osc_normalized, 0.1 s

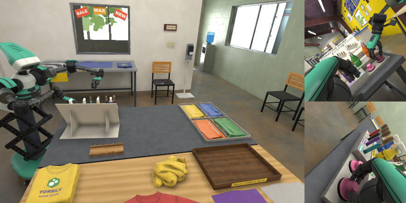R 490 6 49, 21 -18 -96, 90 41 12, 21, tips 15 29 124, 23 65 125, 6 66 125, -10 43 56, -22 42 51. L 564 301 159, 1 -50 -86, -4 86 -50, 36, tips 14 -22 124, 23 -72 125, 7 -73 125, -10 -40 67, -21 -39 60. Base. Camera 1382 -1326 806, -12 90 -41, 99 14 4

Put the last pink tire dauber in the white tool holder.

[0.000, 0.000, -0.004, 0.000, 0.000, 0.000, 0.87, 0.000, 0.000, 0.000, 0.000, 0.000, 0.000, 0.000, 0.000, 0.000, 0.000, 0.000, 0.000, 0.000, 0.000, 0.000, 0.000, 0.000, 0.000, 0.000, 0.000, 0.000, 0.26, 0.000, 0.000, 0.000, 0.000, 0.000, 0.000, 0.000, 0.000, 0.000, 0.000, 0.000, 0.000, 0.000, 0.000, 0.000, 0.000, 0.000, 0.000]
